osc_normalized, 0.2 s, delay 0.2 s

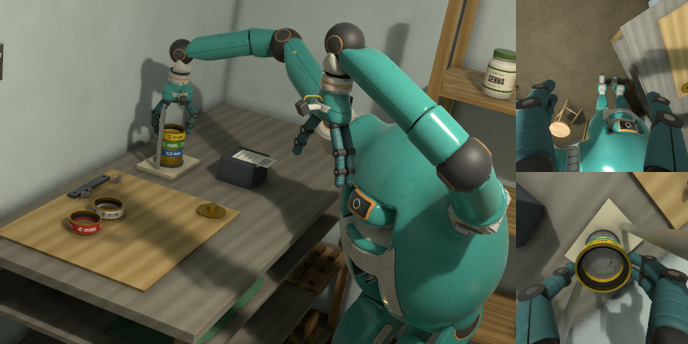R 252 -747 919, -1 -1 -100, 98 -21 -1, 73, tips 0 -45 146, 12 45 147, -12 45 147. L 423 121 1205, 0 0 -100, 0 -100 0, 126, tips 0 75 145, 12 -74 147, -12 -74 147. Base. Camera 1378 1222 1774, -55 -74 -39, -83 53 15

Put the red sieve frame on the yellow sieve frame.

[0.000, 0.000, 0.050, 0.000, 0.000, 0.000, -0.37, 0.000, -0.010, 0.000, 0.000, 0.011, 0.001, 0.000, 0.011, 0.001, 0.000, 0.000, 0.000, 0.000, 0.000, 0.000, -1.00, 0.000, 0.000, 0.000, 0.000, 0.000, 0.000, 0.000, 0.000, 0.000, 0.000, 0.000, 0.000]
